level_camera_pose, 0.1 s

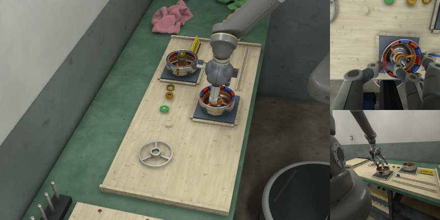R 128 1047 1217, -8 99 8, 27 -6 96, 2, tips 0 -15 175, 30 95 176, 0 10 177, -30 94 176. Camera 1174, -4 67 74, 100 6 0
R532762554492599508527494596002t500500500i500500500m500500500r500500500

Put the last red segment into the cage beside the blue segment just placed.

R532762554491599509527494596000t500522489m500466480
